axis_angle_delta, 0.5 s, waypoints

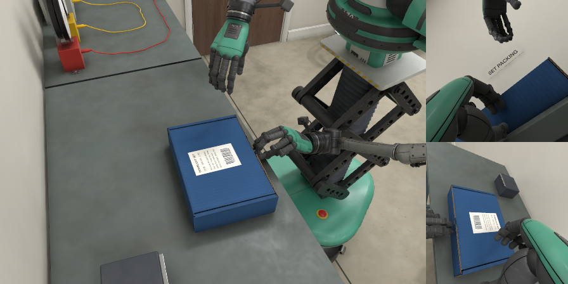R 484 24 193, 0 1 -100, 74 68 1, 71, tips 15 4 125, 21 90 126, 4 89 125, -13 90 121, -27 91 109. L 460 146 32, 92 -6 -38, -37 6 -93, 21, tips 15 -29 124, 24 -66 126, 7 -64 125, -10 -40 66, -21 -39 60. Base. Camera 829 632 687, -30 -63 -72, -91 42 1

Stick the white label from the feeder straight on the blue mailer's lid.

right position: 0.0 0.0 0.0; thumb: 0.0 0.0 0.0; index: 0.0 0.0 0.0; middle: 0.0 0.0 0.0; ring: 0.0 0.0 0.0; little: 0.0 0.0 0.0
left position: -4.6 4.4 6.3; rotation: -0.09 -0.31 0.95 0.3; gripper: 5.8; thumb: 0.0 2.0 0.1; index: -0.1 -1.8 0.0; middle: 0.0 -2.0 0.1; ring: 0.0 0.0 0.0; little: 0.0 0.0 0.0
base: 0.0 0.0 0.0
